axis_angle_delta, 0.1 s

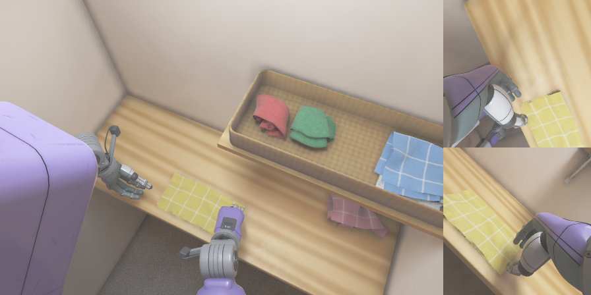R 395 -75 857, 8 2 -100, 97 24 9, 39, tips 15 20 125, 21 74 125, 4 74 125, -13 74 122. L 393 189 878, 14 -75 -64, 11 -63 77, 37, tips 15 -21 125, 21 -73 126, 4 -73 125, -13 -74 122. Base. Camera 183 -213 1748, 42 26 -87, 44 -90 -5

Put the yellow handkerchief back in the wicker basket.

right position: 0.0 0.1 0.3; gripper: 4.0; thumb: 0.0 -0.1 0.0; index: 0.0 0.0 0.0; middle: 0.0 0.1 0.0; ring: 0.0 0.0 0.0
left position: 0.0 0.0 0.0; gripper: 3.7; thumb: 0.0 0.0 0.0; index: 0.0 0.0 0.0; middle: 0.0 0.1 0.0; ring: 0.0 0.0 0.0
base: 0.0 0.0 0.0
